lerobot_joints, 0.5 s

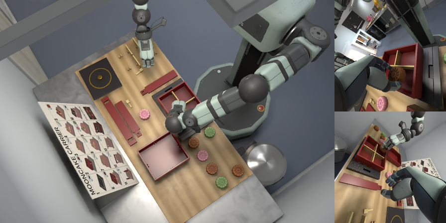R joints 93 71 92 120 57 -4 -91, 443 -221 175, 0 0 -100, 61 79 0, 18, tips 13 24 104, 18 55 105, 4 55 105, -10 56 102. L joints 106 0 29 60 -6 -71 -121, 502 19 112, 0 -1 -100, 77 63 0, 24, tips 13 -14 105, 13 -65 106, 5 -37 56, -9 -35 49. Torso joints 816. Base. Camera 806 310 1351, -21 -26 -94, -72 69 -3
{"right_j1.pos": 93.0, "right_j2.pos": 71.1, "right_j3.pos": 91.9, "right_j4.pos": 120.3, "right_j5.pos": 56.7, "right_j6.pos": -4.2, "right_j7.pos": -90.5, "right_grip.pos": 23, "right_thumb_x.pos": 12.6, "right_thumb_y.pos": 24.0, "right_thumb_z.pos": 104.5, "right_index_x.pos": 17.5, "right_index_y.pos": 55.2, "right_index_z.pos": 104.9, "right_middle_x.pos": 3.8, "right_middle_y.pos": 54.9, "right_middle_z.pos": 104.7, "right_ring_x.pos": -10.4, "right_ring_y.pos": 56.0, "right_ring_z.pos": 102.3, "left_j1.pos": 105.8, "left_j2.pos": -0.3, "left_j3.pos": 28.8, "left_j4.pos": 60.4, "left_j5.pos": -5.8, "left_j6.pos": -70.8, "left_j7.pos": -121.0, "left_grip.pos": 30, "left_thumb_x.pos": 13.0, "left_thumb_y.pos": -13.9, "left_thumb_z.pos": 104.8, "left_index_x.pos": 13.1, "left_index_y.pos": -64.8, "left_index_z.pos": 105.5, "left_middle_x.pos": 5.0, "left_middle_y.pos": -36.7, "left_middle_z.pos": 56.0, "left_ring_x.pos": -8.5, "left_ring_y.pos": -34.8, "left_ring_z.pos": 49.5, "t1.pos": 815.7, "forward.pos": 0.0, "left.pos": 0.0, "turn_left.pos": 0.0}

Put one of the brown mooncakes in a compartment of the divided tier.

{"right_j1.pos": 93.0, "right_j2.pos": 71.1, "right_j3.pos": 91.9, "right_j4.pos": 120.4, "right_j5.pos": 56.7, "right_j6.pos": -4.1, "right_j7.pos": -90.5, "right_grip.pos": 23, "right_thumb_x.pos": 12.8, "right_thumb_y.pos": 24.5, "right_thumb_z.pos": 104.7, "right_index_x.pos": 18.2, "right_index_y.pos": 55.5, "right_index_z.pos": 105.1, "right_middle_x.pos": 3.8, "right_middle_y.pos": 54.9, "right_middle_z.pos": 104.8, "right_ring_x.pos": -10.4, "right_ring_y.pos": 56.2, "right_ring_z.pos": 102.3, "left_j1.pos": 100.0, "left_j2.pos": -1.9, "left_j3.pos": 27.0, "left_j4.pos": 55.9, "left_j5.pos": -6.9, "left_j6.pos": -69.5, "left_j7.pos": -122.2, "left_grip.pos": 28, "left_thumb_x.pos": 12.9, "left_thumb_y.pos": -14.4, "left_thumb_z.pos": 104.9, "left_index_x.pos": 13.1, "left_index_y.pos": -62.8, "left_index_z.pos": 105.5, "left_middle_x.pos": 5.0, "left_middle_y.pos": -36.6, "left_middle_z.pos": 59.0, "left_ring_x.pos": -8.5, "left_ring_y.pos": -33.8, "left_ring_z.pos": 52.5, "t1.pos": 815.7, "forward.pos": 0.1, "left.pos": -0.1, "turn_left.pos": 0.0}
